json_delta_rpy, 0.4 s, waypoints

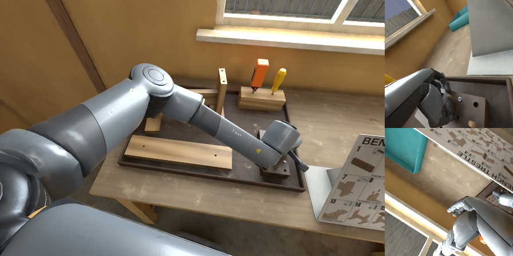R 616 -427 1238, 100 3 0, 0 0 -100, 90, tips 17 -7 124, 28 99 125, 6 100 124, -17 101 121. L 509 -203 882, 1 0 -100, -80 60 -1, 7, tips 17 -30 108, 25 -63 109, 6 -44 75, -13 -40 67. Base. Camera 121 21 1458, 57 17 -80, 29 -96 0

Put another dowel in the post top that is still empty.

{"right": {"position": {"x": -0.3, "y": 0.2, "z": -0.2}, "thumb": {"thumb_x": -0.1, "thumb_y": 0.0, "thumb_z": 0.5}, "index": {"index_x": 0.1, "index_y": 0.0, "index_z": 0.0}, "middle": {"middle_x": 0.0, "middle_y": 0.4, "middle_z": 0.3}, "ring": {"ring_x": -0.3, "ring_y": -0.2, "ring_z": 0.0}}, "left": {"position": {"x": -0.2, "y": 0.0, "z": 0.2}, "rotation": {"roll": 0.7, "pitch": 0.2, "yaw": -0.1}, "grip": 0.00, "thumb": {"thumb_x": 0.0, "thumb_y": -6.0, "thumb_z": 0.0}, "index": {"index_x": -1.0, "index_y": 5.0, "index_z": 0.0}, "middle": {"middle_x": 0.0, "middle_y": 0.0, "middle_z": 0.1}, "ring": {"ring_x": 0.0, "ring_y": 0.2, "ring_z": 0.5}}}
